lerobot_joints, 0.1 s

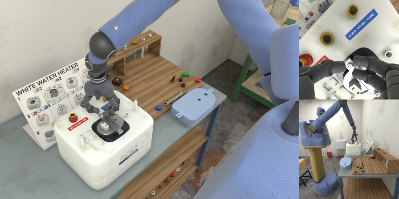R joints 127 5 -127 107 -49 26 -38, 678 89 239, -1 -1 -100, -67 -74 2, 13, tips 0 -19 159, 15 17 160, -15 17 160. Torso joints 706. Base. Camera -12 527 1113, 50 -52 -70, -67 -74 7
{"j1.pos": 126.9, "j2.pos": 4.6, "j3.pos": -127.3, "j4.pos": 107.4, "j5.pos": -48.7, "j6.pos": 26.4, "j7.pos": -38.0, "grip.pos": 9, "thumb_x.pos": 0.0, "thumb_y.pos": -18.5, "thumb_z.pos": 158.6, "index_x.pos": 15.2, "index_y.pos": 16.9, "index_z.pos": 159.9, "middle_x.pos": -15.2, "middle_y.pos": 17.5, "middle_z.pos": 160.0, "t1.pos": 705.8, "forward.pos": 0.0, "left.pos": 0.0, "turn_left.pos": 0.0}

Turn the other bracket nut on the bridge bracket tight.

{"j1.pos": 129.0, "j2.pos": 2.7, "j3.pos": -130.6, "j4.pos": 107.3, "j5.pos": -44.0, "j6.pos": 27.5, "j7.pos": -61.4, "grip.pos": 9, "thumb_x.pos": 0.0, "thumb_y.pos": -17.8, "thumb_z.pos": 158.6, "index_x.pos": 15.2, "index_y.pos": 16.3, "index_z.pos": 160.0, "middle_x.pos": -15.2, "middle_y.pos": 17.3, "middle_z.pos": 160.0, "t1.pos": 706.0, "forward.pos": 0.1, "left.pos": -0.2, "turn_left.pos": 0.0}
